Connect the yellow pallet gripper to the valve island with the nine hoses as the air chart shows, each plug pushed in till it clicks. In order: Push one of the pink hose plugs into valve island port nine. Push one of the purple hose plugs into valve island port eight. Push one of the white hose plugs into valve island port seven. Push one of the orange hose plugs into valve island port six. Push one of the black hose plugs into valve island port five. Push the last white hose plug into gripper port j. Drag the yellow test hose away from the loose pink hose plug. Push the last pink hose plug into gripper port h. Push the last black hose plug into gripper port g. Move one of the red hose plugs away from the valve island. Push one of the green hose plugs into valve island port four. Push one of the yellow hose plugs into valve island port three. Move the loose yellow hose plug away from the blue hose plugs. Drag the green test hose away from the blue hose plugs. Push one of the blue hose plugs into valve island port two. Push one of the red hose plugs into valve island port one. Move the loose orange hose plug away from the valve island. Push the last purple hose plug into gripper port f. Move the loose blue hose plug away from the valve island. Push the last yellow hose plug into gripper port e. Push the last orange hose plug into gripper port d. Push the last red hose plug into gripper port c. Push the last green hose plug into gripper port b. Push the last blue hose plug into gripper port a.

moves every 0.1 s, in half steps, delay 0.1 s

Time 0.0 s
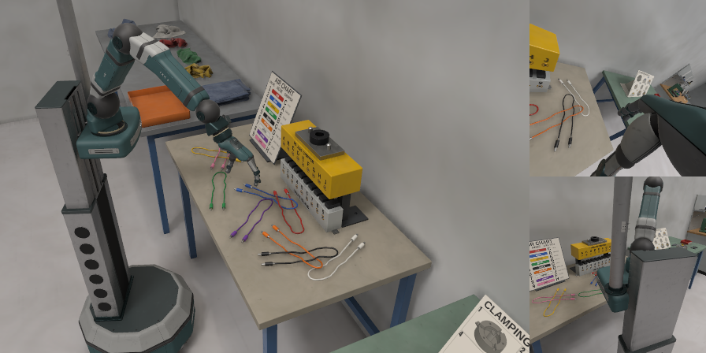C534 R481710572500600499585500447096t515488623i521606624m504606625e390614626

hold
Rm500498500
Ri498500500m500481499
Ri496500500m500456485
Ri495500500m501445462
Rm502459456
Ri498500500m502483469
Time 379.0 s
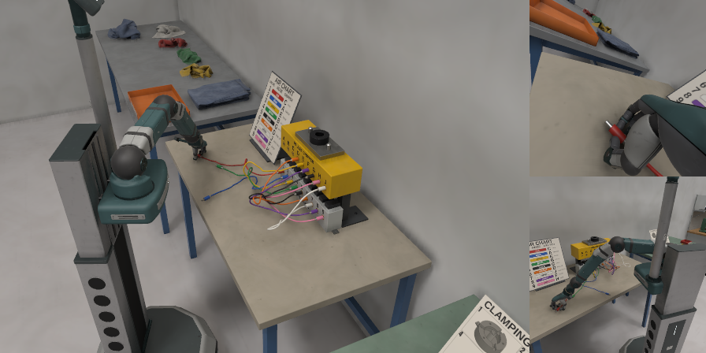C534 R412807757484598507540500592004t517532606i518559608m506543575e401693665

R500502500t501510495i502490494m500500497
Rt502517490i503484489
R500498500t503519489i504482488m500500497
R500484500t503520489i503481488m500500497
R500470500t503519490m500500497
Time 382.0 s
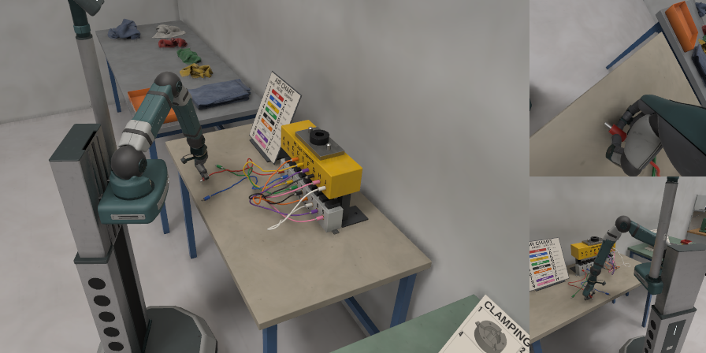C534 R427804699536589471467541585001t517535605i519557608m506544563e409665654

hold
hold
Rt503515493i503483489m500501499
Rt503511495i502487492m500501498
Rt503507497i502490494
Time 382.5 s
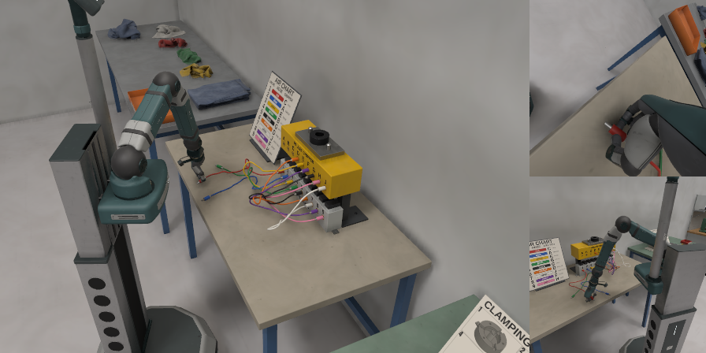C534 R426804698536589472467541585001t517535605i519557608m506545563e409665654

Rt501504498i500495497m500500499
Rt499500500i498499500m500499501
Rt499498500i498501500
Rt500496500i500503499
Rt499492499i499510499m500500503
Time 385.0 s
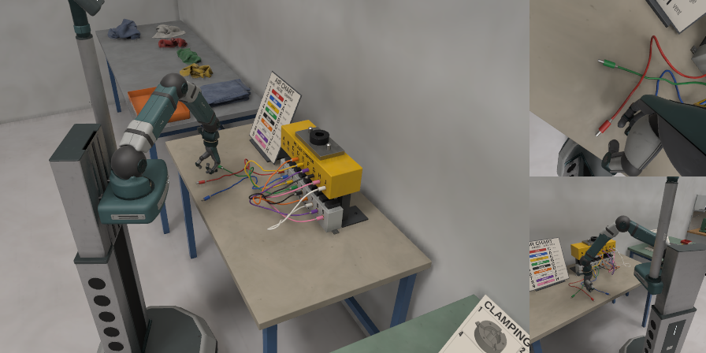C534 R426790698434570473573569502015t517526606i517568608m506543574e416667652

R503498491464592487500
R501498492463590482500
R499498492460586478500
R497498492460582474500
R497498494459574472500
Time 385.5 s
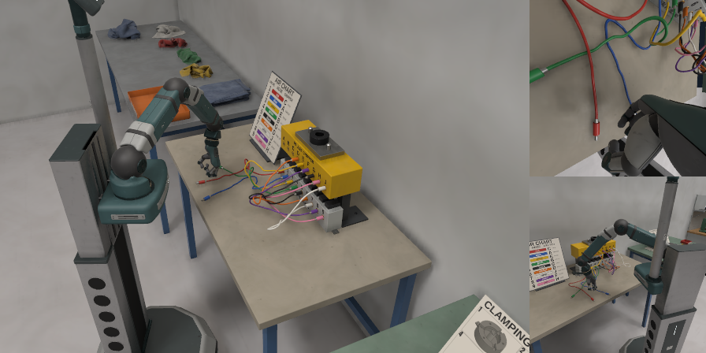C534 R427789697436577500556548433015t517526606i517568608m506543574e417671654

R497498496465560473500
R498498498474544478500
R498498498484526486500
R500500498491510495500
hold
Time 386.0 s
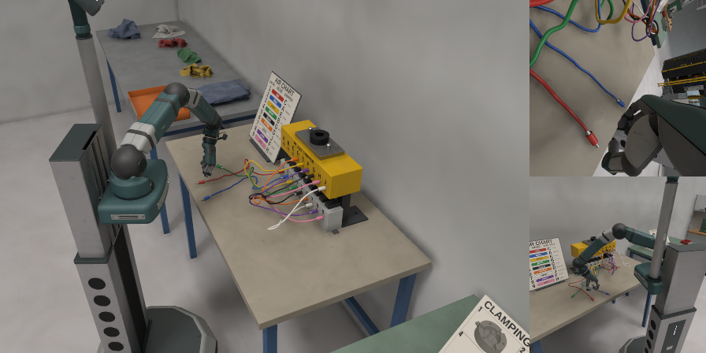C534 R427789696453588504528519406015t517526606i517568608m506543574e416678657

R502500500500500500500
hold
R496510503494500501500
R489530508485498506500
R483552511475496510500
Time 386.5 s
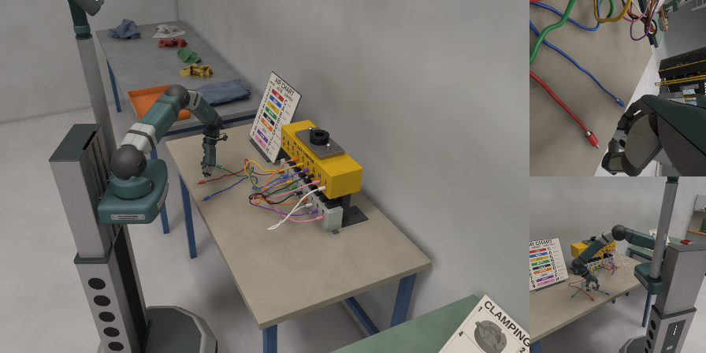C534 R426792696451587499528515405015t517526606i517568608m506543574e416684659

R482564513471494511500
R485564508475496510500
R494554501
R500536498496500503500
hold
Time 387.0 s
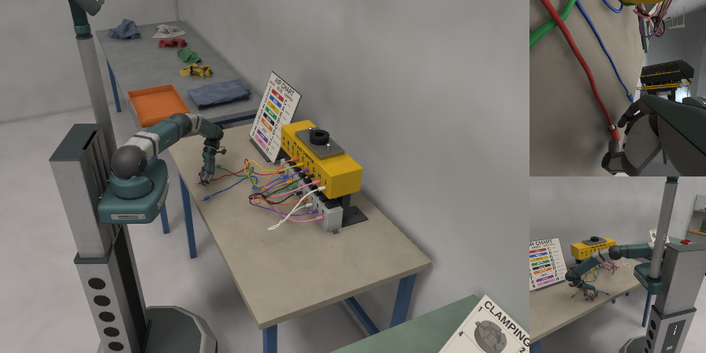C534 R423806698446582483530500405015t517526606i517568608m506543574e414713661

hold
R500500500
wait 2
Rt501504500i501495500
hold
Rt501504500i501495500
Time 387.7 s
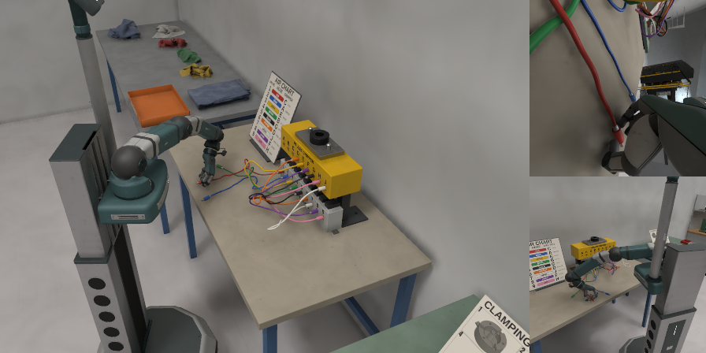C534 R423806698446582483530500405011t517528606i518565608m506543574e414714661

R500500500500500500500t500503500i500495500
Ri500495500
Rt500502500i500495500
Rt500503500i501495500
Rt500501500i500499500
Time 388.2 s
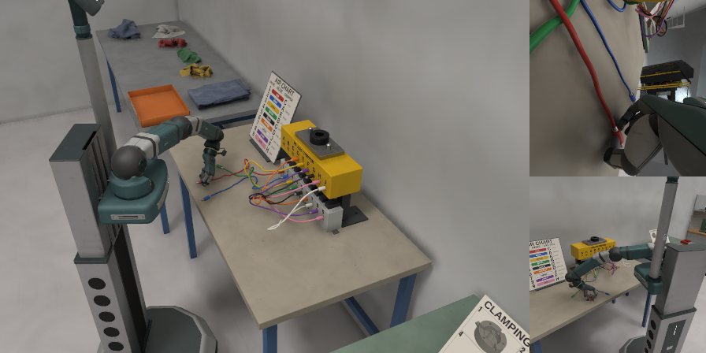C534 R423806698446582483530500405005t518531606i518559608m506543574e414714661

Rt501506497i502493496m500500499
Rt502514492i503486491m500500497
R500496500t502517490i503484489
R500476500t501512493i502487492m500500497
R500452500t500508496i502491495m500500497
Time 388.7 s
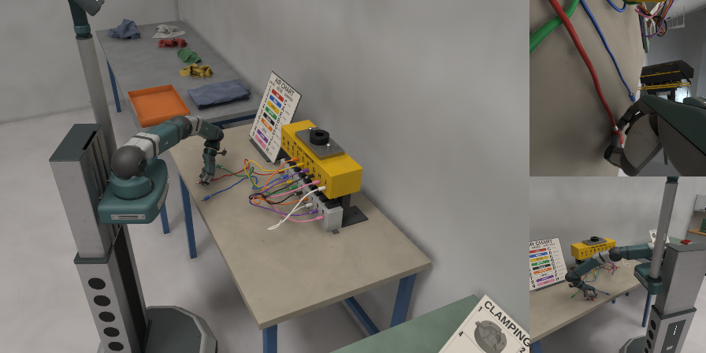C534 R423804698446582483530500405002t518534606i520558608m506544571e414712662

R500440498t500507497m500500497
R500444498m500500497
R500466500t501506497m500500497
R500488500m500500497
Rm500500497
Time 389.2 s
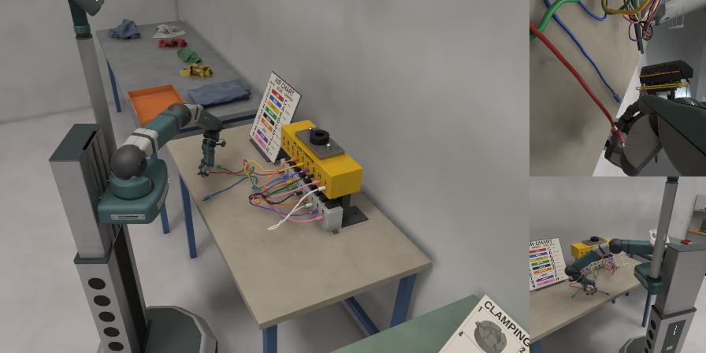C534 R423794698446583483530501405002t518534606i519558608m506544566e414700662

Rm500500497
Rm500501498
hold
R502498500
R512494496507494507500
R527488492517488518500
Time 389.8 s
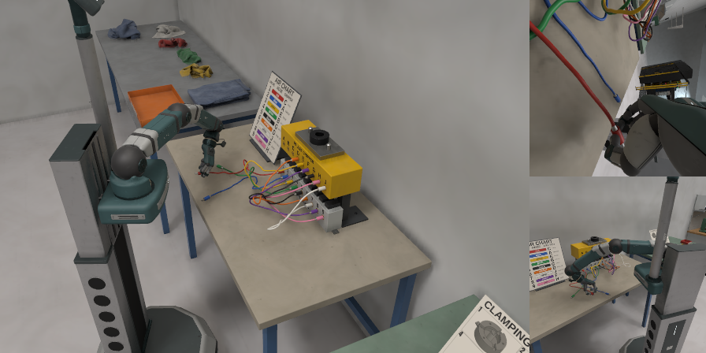C534 R423794698446582483530500405003t518534606i519558608m506545563e414700662

R545480489531478528500
R560472485540468534500
R574466482551456539500t500508496i501490494
R584460481557444540500t501510495i502488493
R588456480558434535500t501512493i503486491
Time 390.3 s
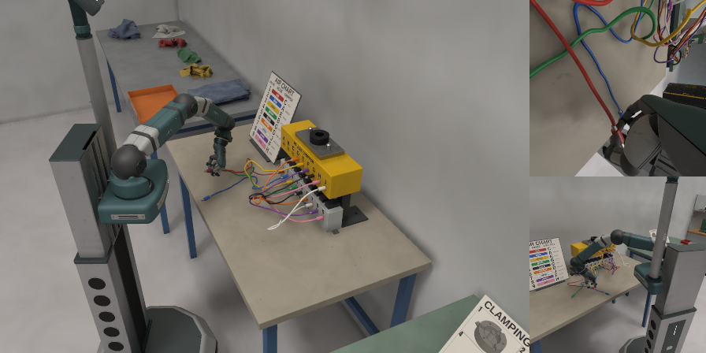C534 R438787694427568491549543425003t518534606i518558608m506545563e427683653

R588456482559430527500t501514492i503485490
R585456485556424520500t501516490i502483488
R581454485553420514500t501518489i504482487
R579454486548416509500
R577454486543414501500t502521487i505479486
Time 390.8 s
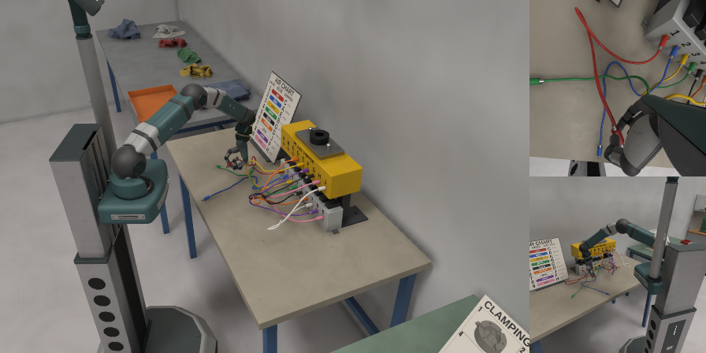C534 R461774689426561470564577498002t519534606i519558608m506545563e436670642

R574454484540412496500
R574454482535410491500
R572456483530410485500
R570456483526410482500
R570456481521410477500
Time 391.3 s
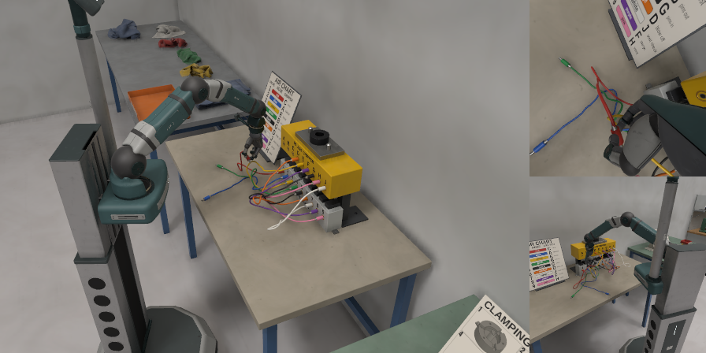C534 R482763683467578447540562567002t520534607i518557608m506545563e437660633

R570456479518408473500
R569458475513410468500
R569458475507410465500t500519489i504482489m500501499
R567462475502416461500t499515492i503485492m500501498
R565468478498422462500t498511494i502489494
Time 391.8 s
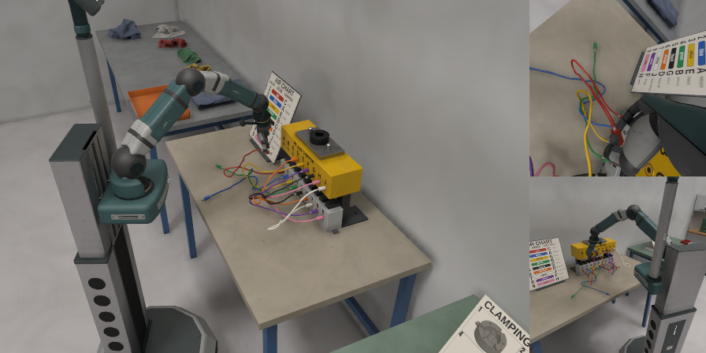C534 R503752678534584457488549586002t520534607i518557608m506545562e435649625

R560494485497440466500
R554524494496460476500m500500501
R543544501496480488500t500512494i502488493
R531546505t501514492i503486491
R515530504500500498500t501510495i503489494
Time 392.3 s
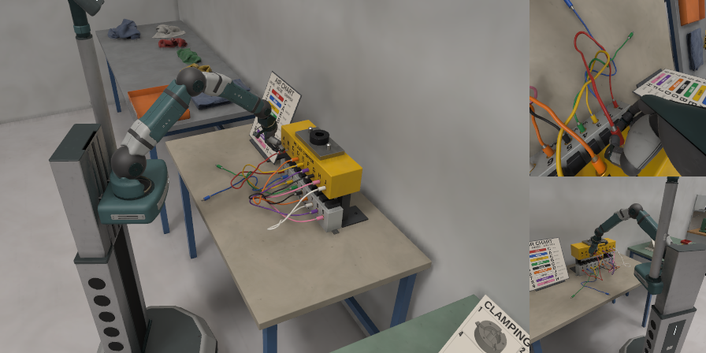C534 R518755677564572475467556576003t519534607i518557609m506546562e439653624

hold
Ri501489493
R500500500
hold
R500500500
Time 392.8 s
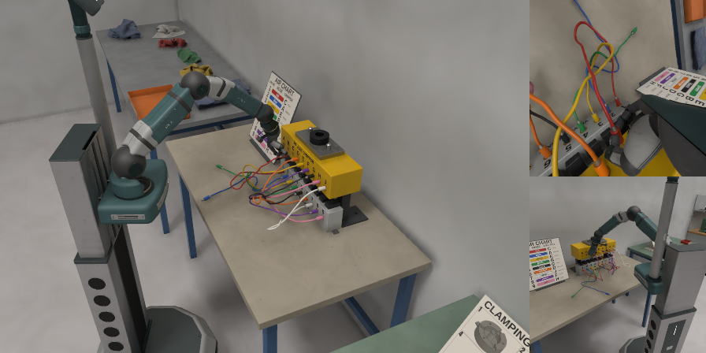C534 R520758677565572475467556576003t519533607i519557609m506546562e440654625

hold
R502498502503502495500
R507498503509504493500
R509498505511506490500
R507500505511506490500
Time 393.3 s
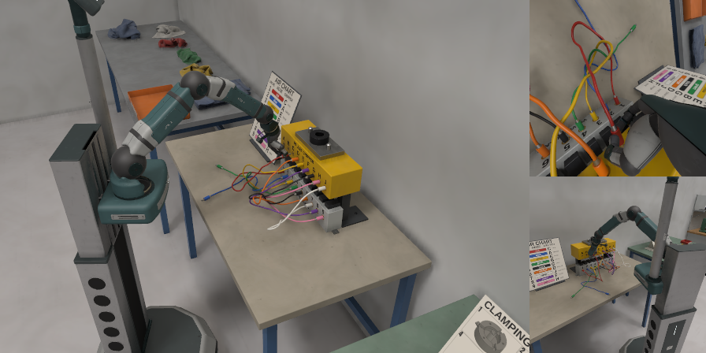C534 R521758678567571476471554579003t519533607i518557609m506546562e440653624

R505500503509504493500
R502500500504502497500
hold
hold
hold
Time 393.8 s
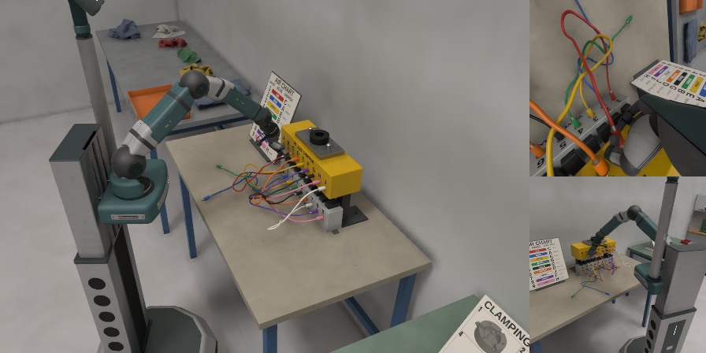C534 R522758678569569478475551582003t519533607i518557609m506546562e439653624

R500500502493496505500
R500500502485492510500
R502500500484490513500
R502500500484490513500
R500500500484490515500
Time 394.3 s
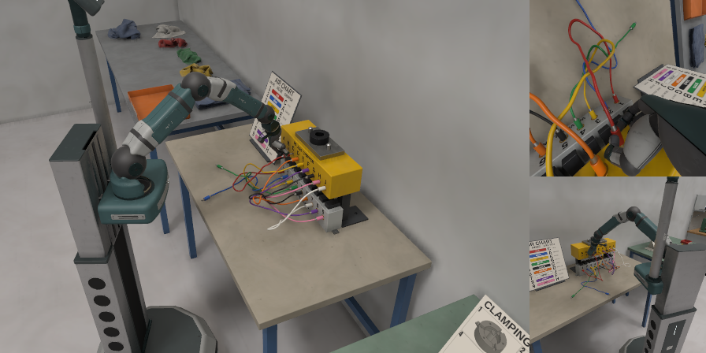C534 R522758678565572475467557575003t519533607i518557608m506546562e441656626

R500500500484490515500
R506500501
R511500504496498503500
R511498504
R509500503
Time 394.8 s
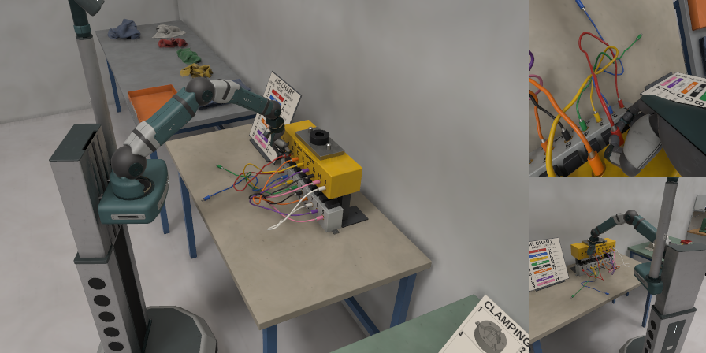C534 R523758679561574472458560568003t519533607i518557608m506546562e444661627

R509500503
R507500503t501512494i503488493
R505498503t501514493i503486492
Rt500516492i501484490
R500502502t500518490i499483488
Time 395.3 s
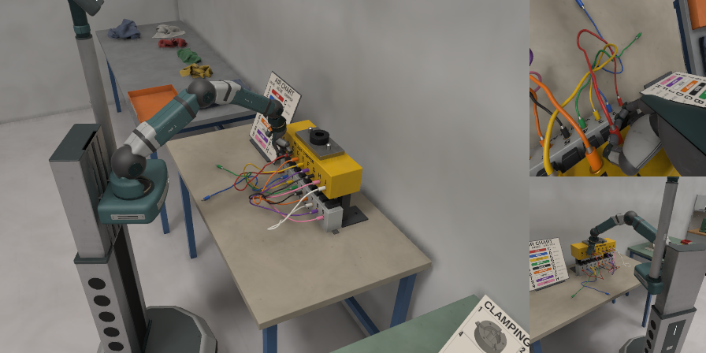C534 R524758679561574472458560568003t521533606i521557608m506546562e444662628

Rt501520489i503481487
Rt501522487i504480485
R504498499
R509498503
R515498504
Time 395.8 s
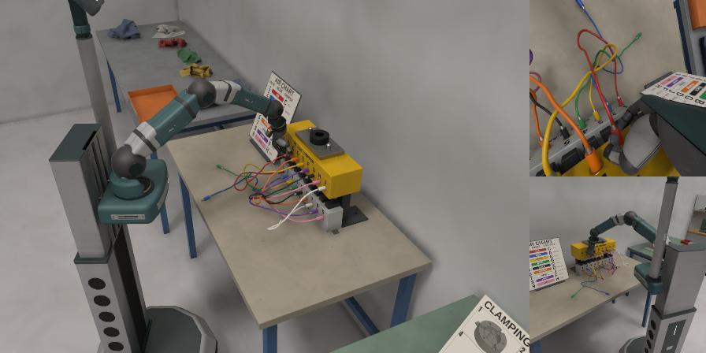C534 R524758680561574472458560568003t520534607i519557608m506546562e445663628

R517498505
R522496509
R522496509
R522496509
R520494509
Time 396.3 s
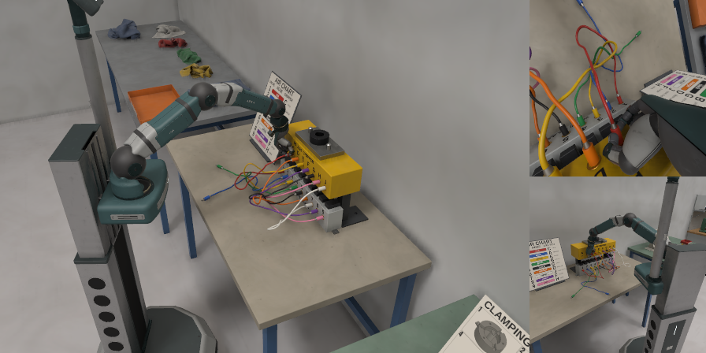C534 R526758680560574471457561567002t522534606i519557608m506546562e446666629

R520494509
R513496506
R507496503
R502496502
R500498500
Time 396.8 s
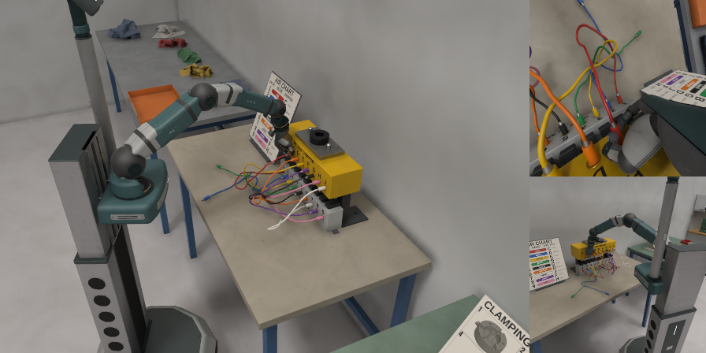C534 R527758681561574472458561567002t523535606i519557608m506546562e446665628

hold
R502498500
hold
hold
hold
R500500500
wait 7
Rt499515492i503485491
Rt500505498i501495498
R502498502t500499500i500501500
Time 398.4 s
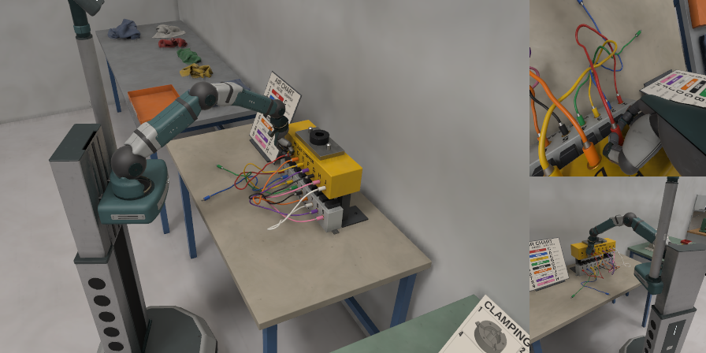C534 R526758680561574472458560568002t522535606i518557608m506546562e446665628

Rt500497500i500503499
Rt500495500i500506499
Rt497490501i499511499m500499505
R500500498t496491501m500498507
Rt496497500i499504500m500498507
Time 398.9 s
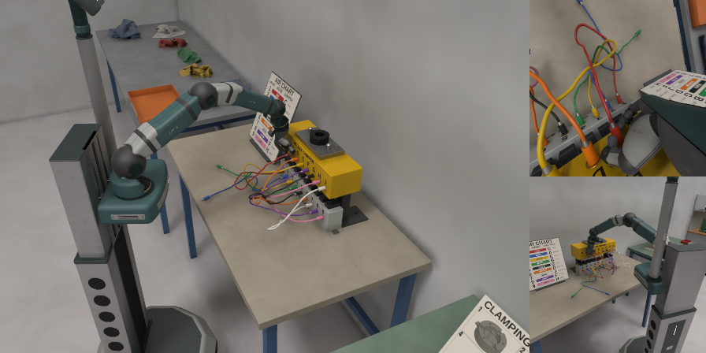C534 R527758681561574472458560568015t521526607i518567608m506545565e446665628

R496496501t497501499m500499507
R484482504500498500500m500500505
R468466505500496500500
R451450498500496500500t500501500
R436442494502500500500
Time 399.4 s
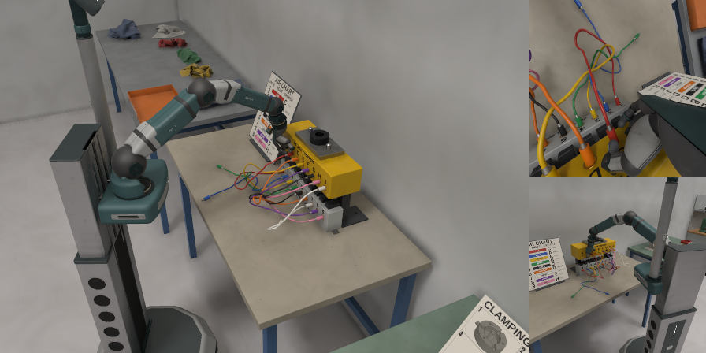C534 R522753681562574473457560567016t517525606i517568608m506543574e441657627

R423440512509516503500
R414452536515534506500
R410492557522546509500
R411534564526554510500
R413564566528554514500
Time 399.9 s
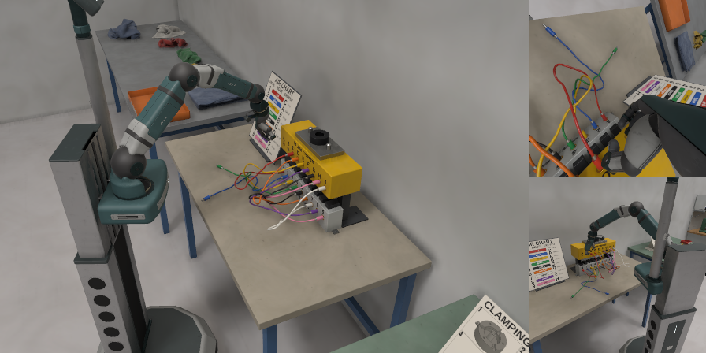C534 R500745689551580469474549583015t517526606i517568608m506543574e429646627

R413576566528552514500
R413580566529552516500
R411580566529552518500
R411578564529552520500
R409576565532552523500
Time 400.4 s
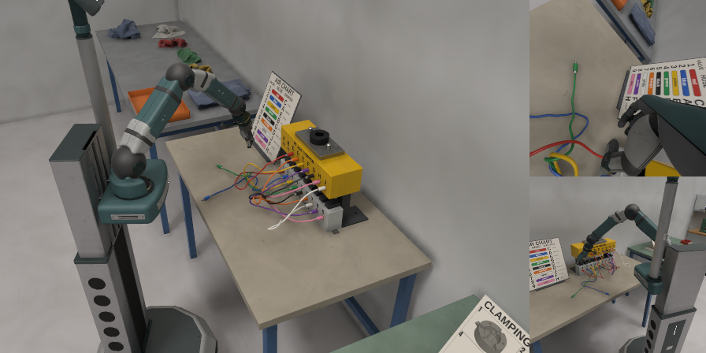C534 R477765706523594473513524596015t517526606i517568608m506543574e425652637

R409576565532550523500
R411578563530548526500
R418572559528544526500
R425560552526540526500
R441544539521532521500
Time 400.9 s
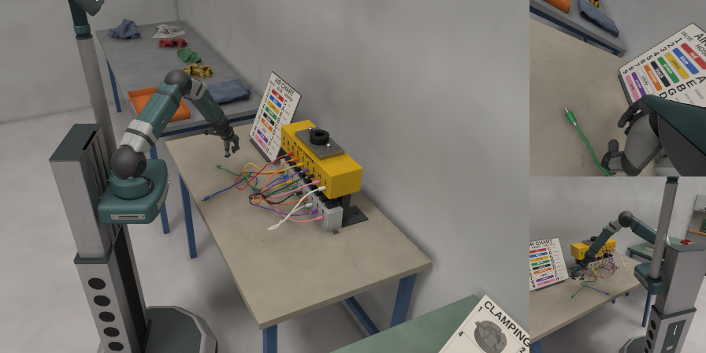C534 R454784722494600495550507586015t517526606i517568608m506543574e420663649

R460528527514520514500
R478514514507510507500
R493504505
hold
hold
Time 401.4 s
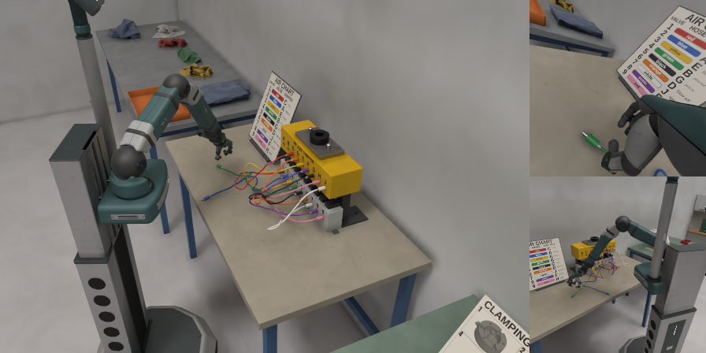C534 R447789728484599506561505579015t517526606i517568608m506543574e418666651

R489524506504498499500
R481550509506496497500
R478566512506496497500
R479566511506496497500
R487556506
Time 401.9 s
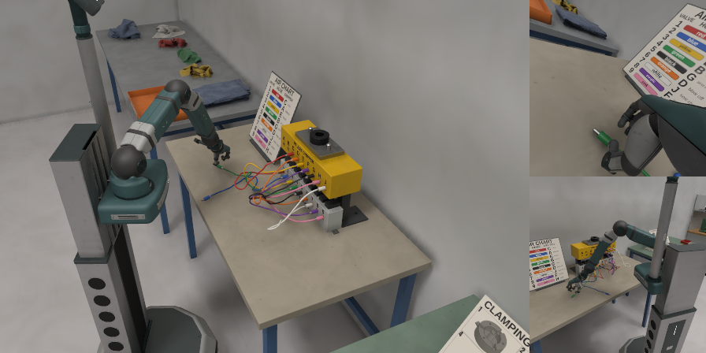C534 R443802730486599509559501581015t517526606i517568608m506543574e417676656

R494542501
R498522500502500500500
hold
hold
Rt500504500i500495500
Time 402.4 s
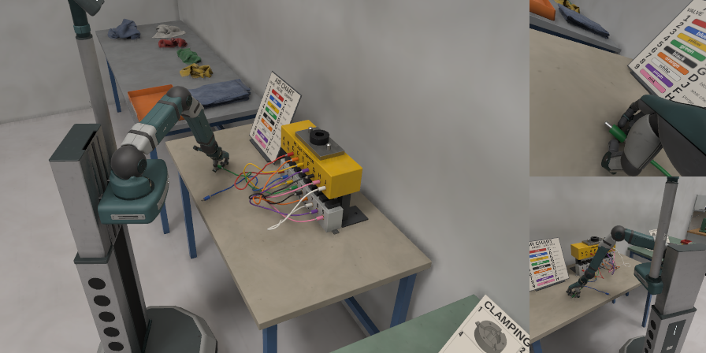C534 R442807731486599510558500581015t517526606i517568608m506543574e418681657

hold
Rt500504500i500495500
R500502500i500495500
Rt500502500i500495500
Rt500502500i500495500
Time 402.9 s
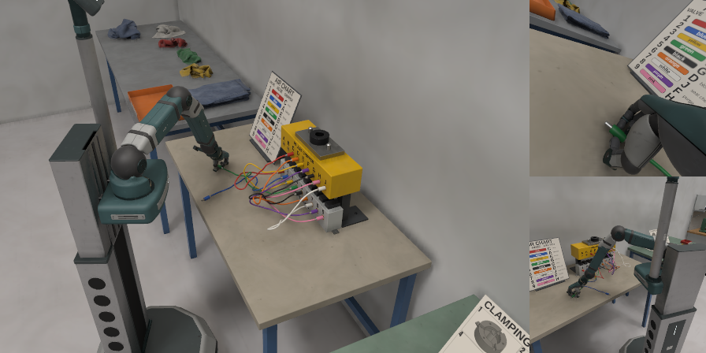C534 R442807731486599510558500581006t517531606i518561608m506543574e418681657

Rt500503500i500495500
Rt500503500i500497500
Rt501506497i501493496m500500499
Rt502514492i503487491m500500497
R500498500t503520488i505481486
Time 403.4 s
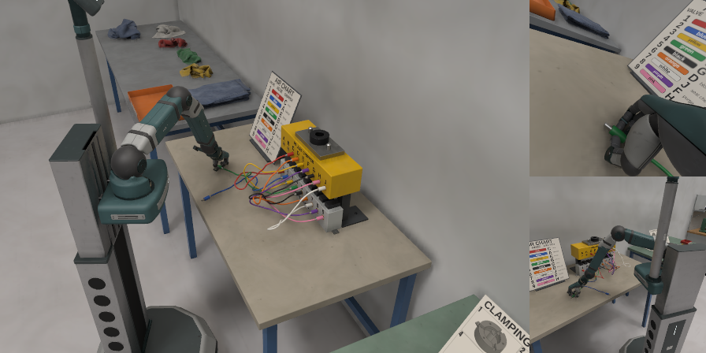C534 R442807731486599510558500581002t518534605i519557607m506543572e418681657

R500484500t502518490i504482488m500500497
R500470500t502516493i503484491m500500497
R500464500t501511495i502487494m500500497
R500468500t501507497i501490496m500500497
R500480500i500490495m500500497
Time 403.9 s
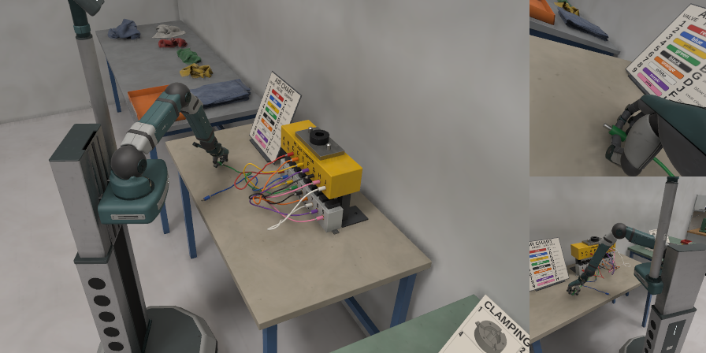C534 R442801731486599510558500581001t517534606i521557608m506544568e417676656

Rt502508496m500500497
hold
Ri502490494m500501497
hold
R499496496
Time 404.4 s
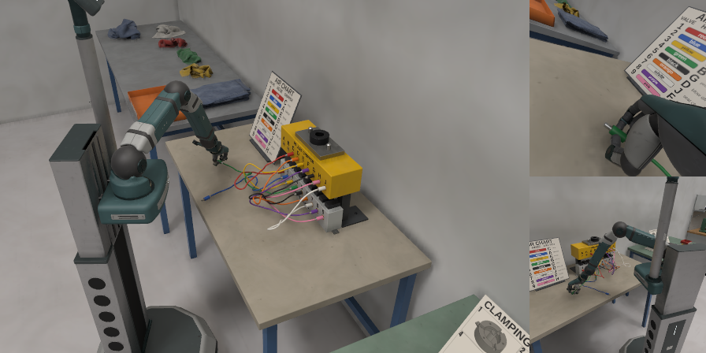C534 R442800731486599510558500581002t518534606i518558608m506544563e417675656

R499482482496496499500
R500468462491492495500
R499464429487488492500
R497472403480484491500t501509496i502489493
R499484387476480490500t502511494i503487491
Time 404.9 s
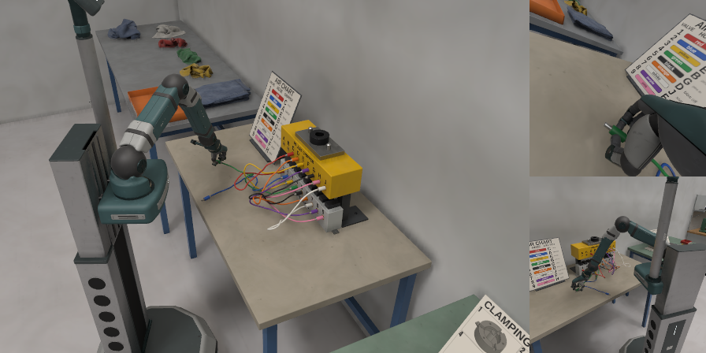C534 R442794720490599502553503585002t518534606i518558608m506545563e417667652

R497496379474478490500t502513493i504485490
R499508377474476492500t502515492i504483489
R496518383475478494500t502517490i504482487
R481532416481480497500t503519489i505480486
R462544453488482498500
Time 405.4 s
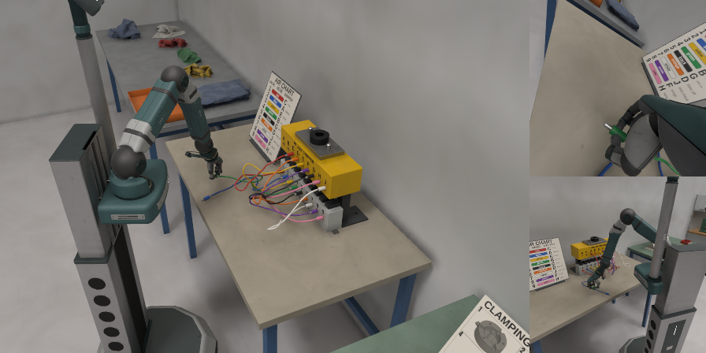C534 R441795688499598480536518591001t518535605i519557608m507545563e419656644

R447544484494482499500t502517491i504482487
R437534500498484500500t501513493i503485490m500501499
R440526505500486500500t501509496i502489493m500501498
R448522506500488500500t501507497i502490494m500501499
R468512505
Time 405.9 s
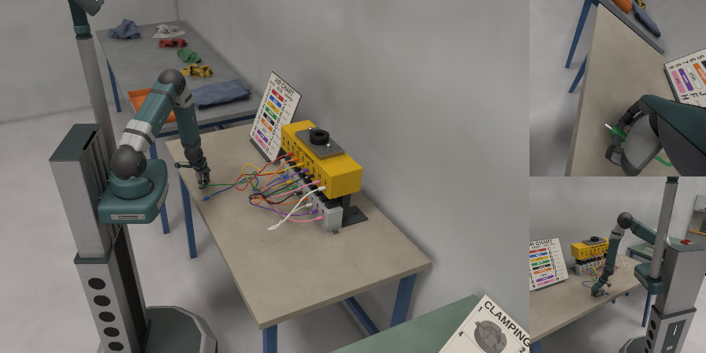C534 R427805685504597477522522595002t517534606i518557608m506546561e415661649

R488504502500498500500m500500501
hold
R498500500
hold
hold
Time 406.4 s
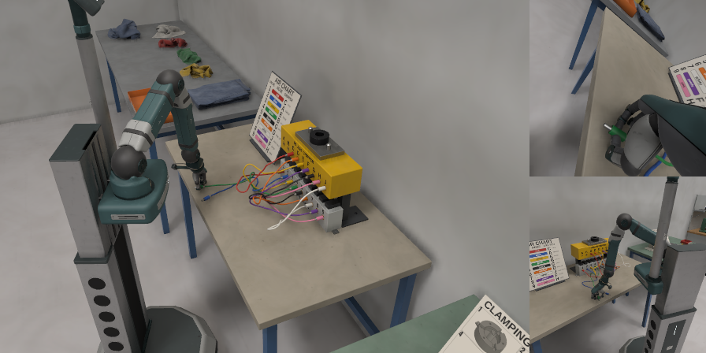C534 R424806686504597477520522596002t517534606i520557608m506546562e413662651

hold
hold
R498500502
hold
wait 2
Rt501504498i500494497
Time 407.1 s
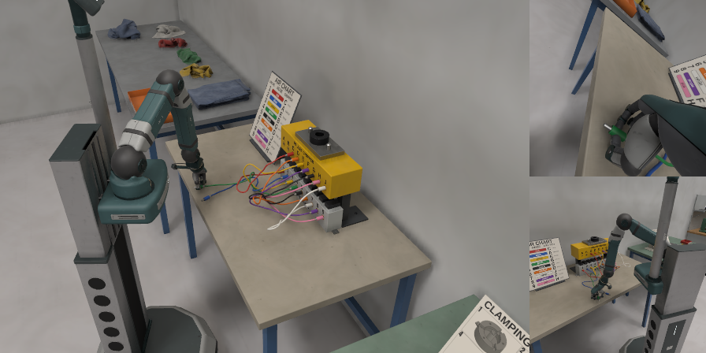C534 R424806686504597477520522596002t517534606i520557608m506546562e413662651

Rt501500500i500499500
Rt500498500i500502500
Rt500495501i501504499
Rt498489500i499511499m500499503
Rt499490500i498511499m500498507
